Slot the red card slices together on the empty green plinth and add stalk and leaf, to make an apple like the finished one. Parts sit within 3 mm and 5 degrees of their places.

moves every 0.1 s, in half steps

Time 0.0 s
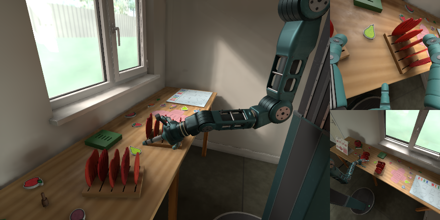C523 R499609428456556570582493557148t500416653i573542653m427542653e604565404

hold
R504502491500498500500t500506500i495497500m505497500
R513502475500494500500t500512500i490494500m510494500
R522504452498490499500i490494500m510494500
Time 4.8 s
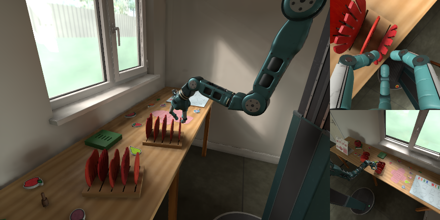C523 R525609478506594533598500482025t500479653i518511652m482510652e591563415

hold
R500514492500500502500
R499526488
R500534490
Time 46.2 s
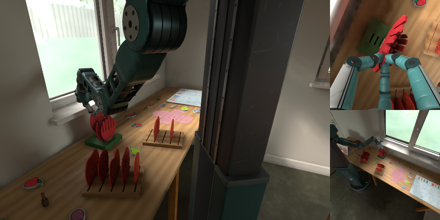C523 R410602475517593533592498460000t500489652i506503650m494503650e457557397

R500544500
R500522500
hold
hold
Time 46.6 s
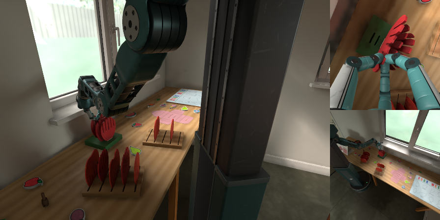C523 R410608475516593533592498461000t500489652i506503650m494503650e458558397

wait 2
R500502498
R500504498
hold
R500502500
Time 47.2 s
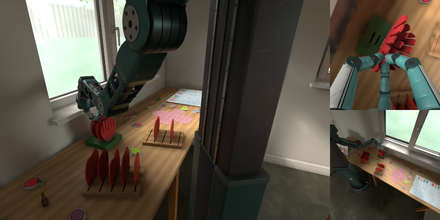C523 R410608474516593533592498461000t500489652i506503650m494503650e458558397

R500504500
R500506500
R500506500
R500506500
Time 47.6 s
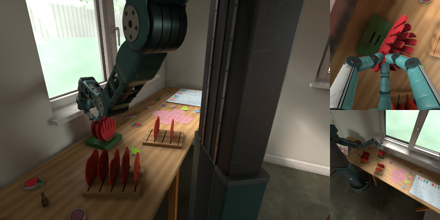C523 R410609474516593533592498461000t500489652i506503650m494503650e458558397

R500508500
R500510500
R502512501
R502514501
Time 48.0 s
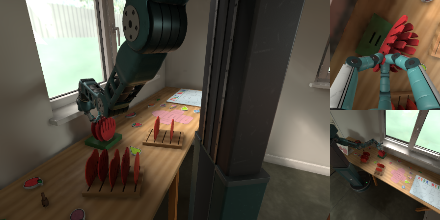C523 R410611475516593533592498461000t500489652i506503650m494503650e458558397

R502512501500500502500
R502510501
hold
R500504500
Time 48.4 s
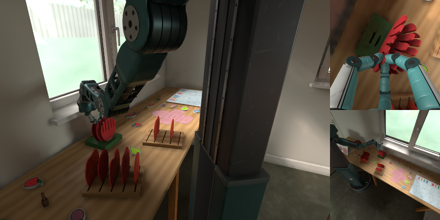C523 R410613475516593534592499461000t500489652i506503650m494503650e458558397

hold
R500502500
Rt500515492i484491489m515491489
Rt500505498i494497497m505497497
Rt500499500i501500500m499500500
Rt500499500m499501500
Rt500499500i501501500m499501500
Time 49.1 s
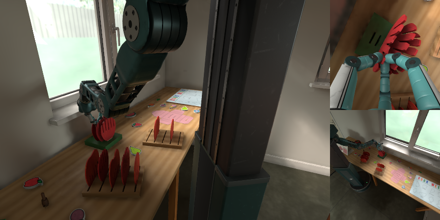C523 R410613475516593534592499461004t500486652i507504651m492504650e458558397

hold
Rt500500499
R498500500i500500499
R496496501
R496484501
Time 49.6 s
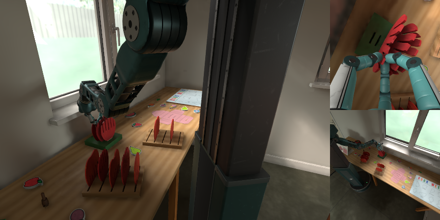C523 R410613475516593533592499460005t500485652i508505650m492505650e458558397

R498470500t500498499i502501499m498501499
R500460500t500493500i510506501m491505500
R500454500t500493501i511506502m489506501
R500448500t500496501i508505502m491505502
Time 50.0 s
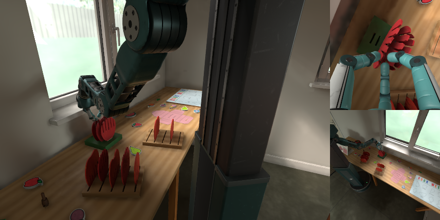C523 R410606475515593534592499461019t500480652i515508651m486508650e458558397

R500446500t500499501m496502502
R500454500i501501501
R500466500
R500482500
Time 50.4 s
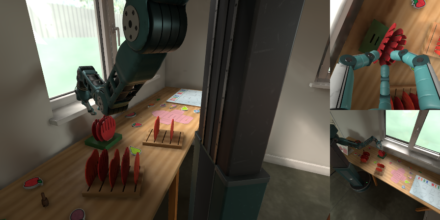C523 R410596475515593534592499461025t500479653i518511652m481511652e457556398

hold
hold
B499500501
B495500507
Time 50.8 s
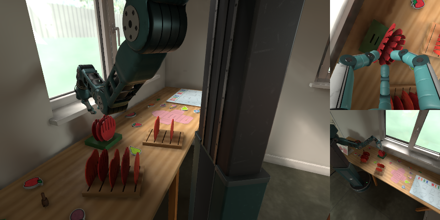C523 R410596475516593534592499461025t500479653i518511653m482511652e457556398

B487500519
B477499534
R503498497 B467499548
B459498558
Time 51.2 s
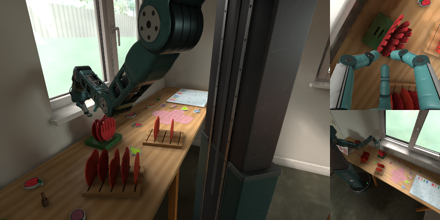C523 R407596465512593535596499470025t500479653i518511653m482511652e461556394

B453497567
R502498500498498500500 B449497574
B447496576
R499500502500500500500 B446496577
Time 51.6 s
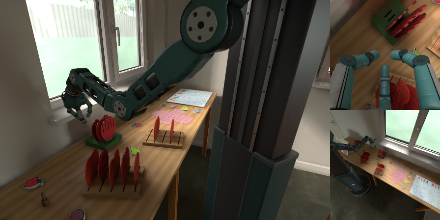C523 R406596444504593536600499493025t500479653i518511653m482511652e474556388

B448496576
R500500500 B451497569
B456497562
R498502500 B463498553
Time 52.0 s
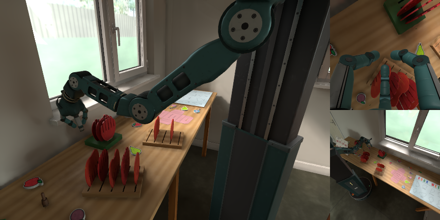C523 R410595425497593537599499512025t500479653i518511653m482511652e487556383

B471498542
R496502501 B480499527
R498502500 B490499513
R499502502
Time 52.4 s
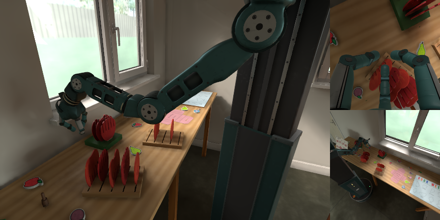C523 R412595420494593536598499519025t500479653i518511653m482511652e494556382

hold
hold
hold
hold
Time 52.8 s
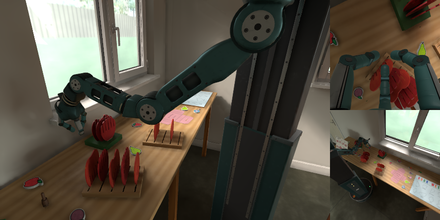C523 R411596420494593536598499519025t500479653i518511653m482511652e493556382

R519500492
R534504480500502500500
R554510467500504500500
R569510459500506498500
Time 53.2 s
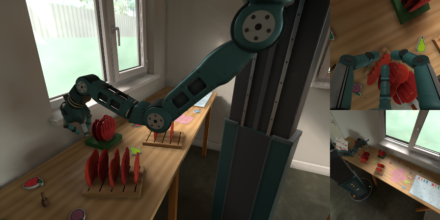C523 R420597415495593536598499517025t500479653i518511653m482511652e499562380

R584512456500506498500
R592514454500506498500
R594516456500508498500
R592516454498510500500
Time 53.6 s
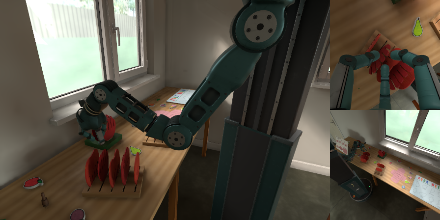C523 R439600406497593536599499512025t500479653i518511653m482511652e514573373

R592518454498512500500
R592520456498512499500
R585520460498512499500
R574520464498512500500
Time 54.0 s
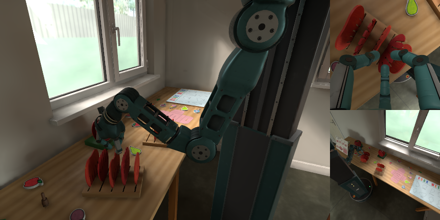C523 R457604397499594535600500504025t500479653i518511653m482511652e530581368

R555516471498510500500
R537512481498508500500
R519506492
hold
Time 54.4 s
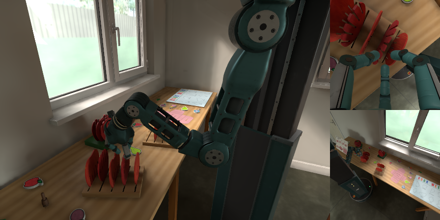C523 R464606394500594534600501500025t500479653i518511653m482511652e539583365

hold
hold
R498518499500502500500
R497536497
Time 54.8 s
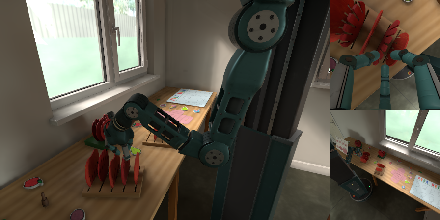C523 R464608394500594534600500499025t500479653i518511653m482511652e539583365

R500546498
R500540500
R500524500
hold
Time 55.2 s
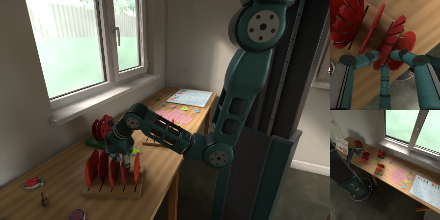C523 R464615394500594534600500499025t500479653i518511653m482511652e542583365

hold
Rt500503500i497499500m502499500
Rt500505500i496497500m504498500
Rt500505500
Rt500505500i495497500m504498500
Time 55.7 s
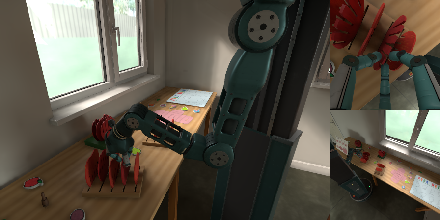C523 R464615394500594534600500499017t500484653i515509653m485509652e543583365

Rt500505500i495497500m504498500
Rt500505500i495497500m504498500
Rt500505500i495497500m504498500
Ri495497500m504497500
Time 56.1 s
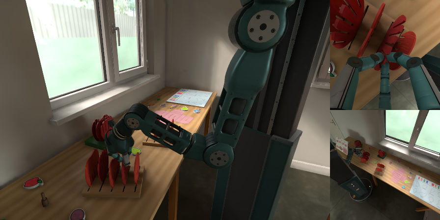C523 R464615394500594534600500499008t500488653i510506653m488507653e543583365

Rt500500499i494497500m501500500
Rt500506497i493496496m506497497
Rt500514492i485491489m514492490
Rt500521488i478487482m522487484
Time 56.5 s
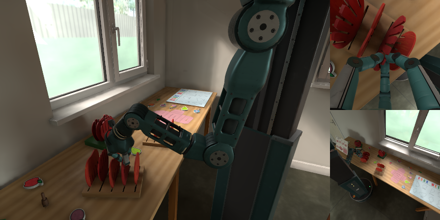C523 R464615394500594534600500499002t500489653i507504652m492504651e543583365

Rt500522487i477486482m521488485
Rt500522487i479487483m518489487
Ri479487484m517489488
Ri480487484m517489488
Ri480487484m517489488
R500496500i480486484m517489488
R500482500i480486484m516489488
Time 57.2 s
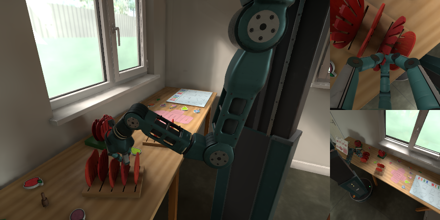C523 R464614394500594534600500499000t500489652i506504651m494504650e543583365

R500462500i480486484m516488488
R500438500i480486484m516488488
R500422500i481485484m516488488
R500414500i478487483m520489485
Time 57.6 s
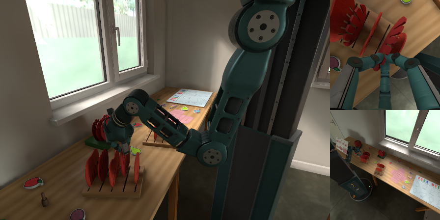C523 R464601394500594534600501499000t500489652i506504651m494504650e538582365

R498412500
R498414500
R496414499
R479418497501496498500
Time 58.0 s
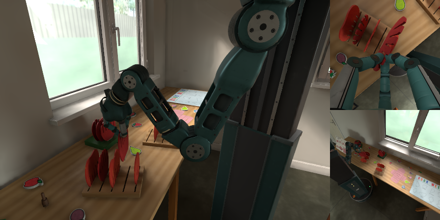C523 R463583393500594534600501499000t500489652i506503651m494504650e526579367

R457426493501492496500
R430442490501486496500
R410458486501482498500
R399470482501480498500
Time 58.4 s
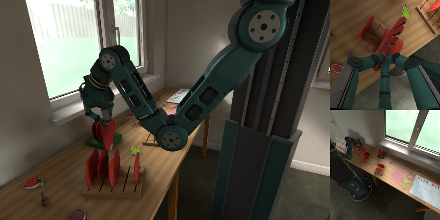C523 R448572391498594535600498510000t500489652i506503651m494504650e508571368

R398476478501480498500
R398482476501480498500
R397486472500480500500
R397494471500480500500
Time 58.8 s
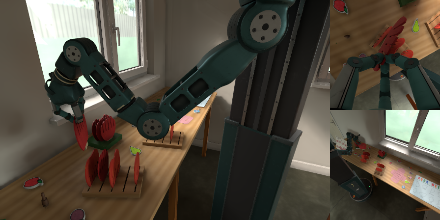C523 R426568386496594535597496524000t500489652i506503651m494504650e495560367

R401502470498482500500
R407506470498484500500
R419508471498486500500
R437508478500488502500
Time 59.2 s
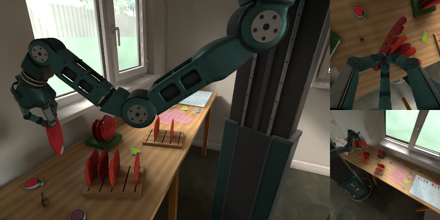C523 R408569379494594534594494534000t500489652i506503651m494504650e485550365

R458506485499492502500
R480504492
R493500497
hold
hold
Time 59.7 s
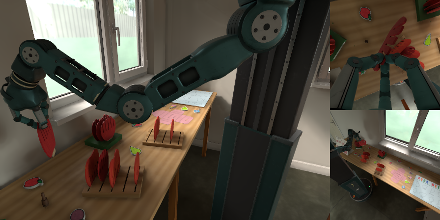C523 R404570378492594533593495536000t500489652i506503651m494504650e483546364

B502500497
B505500489
R500500498 B510500478
R498502500 B516500468
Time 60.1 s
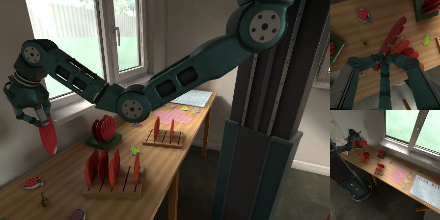C523 R403569383493594533594496533000t500489652i506503651m494504650e481546366

B522499459
R496502501 B526499452
B530499444
B532499438
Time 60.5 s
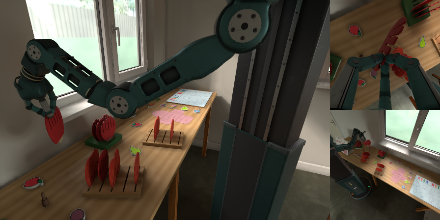C523 R397570402498594534598495518000t500489652i506503651m494504650e472546373

R500500502 B535498430
B536498425
B538498423
B538498422
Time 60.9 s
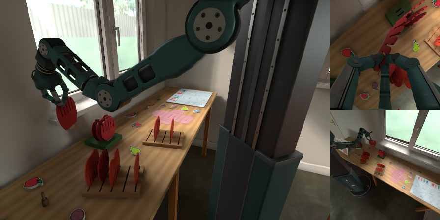C523 R395570430506594534600495495000t500489652i506503651m494504650e461546386

R500500500 B537498423
B534498425
B532498431
B529498438
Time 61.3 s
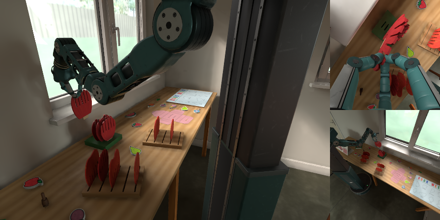C523 R399570459513594531596495474000t500489652i506503651m494504650e454546400

B525499447
B521499456
R500498498 B516500466
B511500476
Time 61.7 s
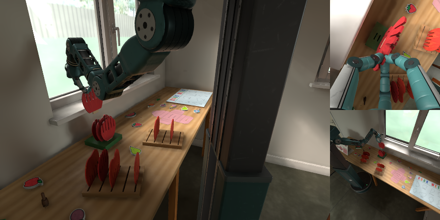C523 R404570475517594529592495461000t500489652i506503651m494504650e451546410

R501498496 B505500487
R501498496
hold
hold
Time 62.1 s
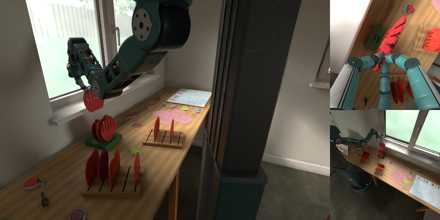C523 R405570477518594529591495459000t500489652i506503651m494504650e450546411

hold
hold
hold
hold
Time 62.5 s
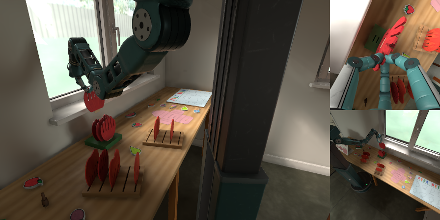C523 R405570477518594529591495459000t500489652i506503651m494504650e451546411

hold
R501520498503498503500
R500544498505496505500
R500568498505496505500
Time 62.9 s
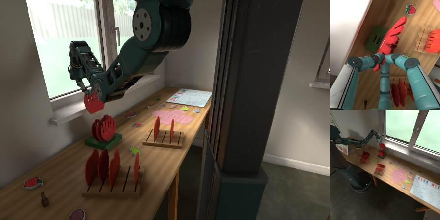C523 R405574477516594531592498460000t500489652i506503651m494504650e452550410

R500580500
R501592498
R500592500
R500590498
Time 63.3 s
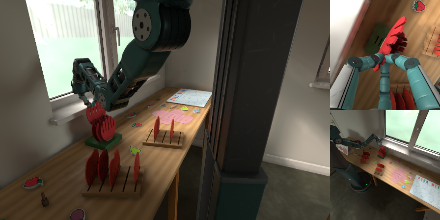C523 R405592477515594532592499461000t500489652i506503651m494504650e456556406

R500586500
R500570498
R500548500
R500524500
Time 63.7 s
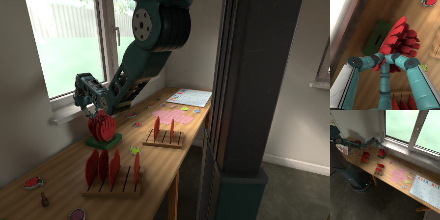C523 R405607477515594532592499461000t500489652i506503651m494504650e458559404

hold
hold
hold
hold
R500502500
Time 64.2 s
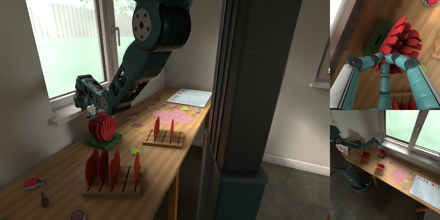C523 R405608477514594532592499461000t500489652i506503651m494504650e458559404

R502504500
hold
R500502500
R500504500
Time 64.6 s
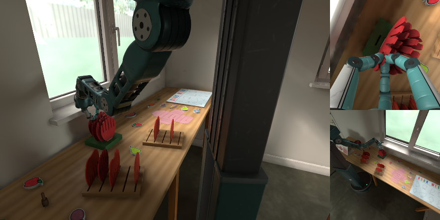C523 R405609477514594532592499461000t500489652i506503651m494504650e458559404

R500506498
R500506498
R500506500
R500508500
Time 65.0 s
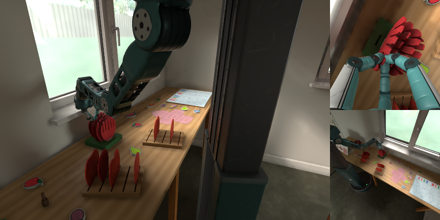C523 R405610477514594532592499461000t500489652i506503651m494504650e458560403

R500510500
R500512500
R500514502
R500512502
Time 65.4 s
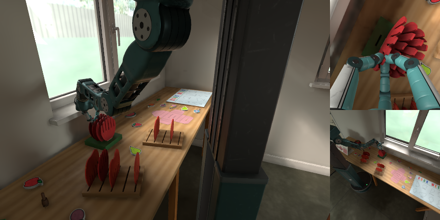C523 R405613477514594532592499461000t500489652i506503651m494504650e458559403

R500510502
hold
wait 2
Rt500511494i488493492m510494493
R500502500t500499500i499500500m501500500
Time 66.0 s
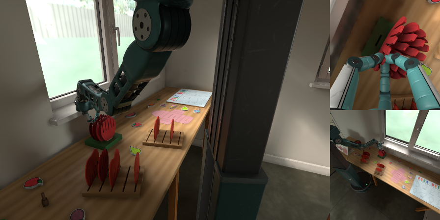C523 R405613477514594532592499461001t500488653i506503651m494504650e458559404

Ri501500500m499500500
Rt500499500i501501500m498501500
Rt500499500i502501500m498501500
Rt500499500m498501500
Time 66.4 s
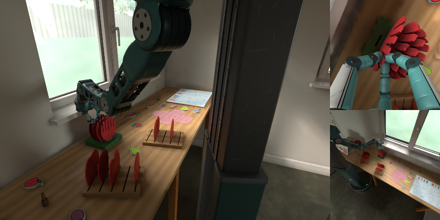C523 R405613477514594532592499461005t500486653i508505652m492505650e458559404

Rt500499499i502501499m498501500
Rt500499499
hold
Rt500501500
Rt500501500
R498498500
R498490500
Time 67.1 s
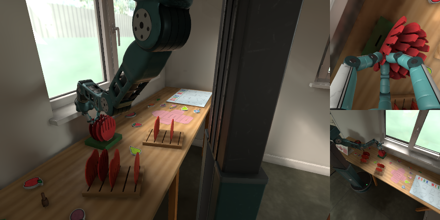C523 R405613477514594532592499461008t500486652i510506651m490506650e458559404

R498478500
R498466500t500494500i507504501m494503501
R500458500t500493500i508505501m492505501
R500450500m492505501
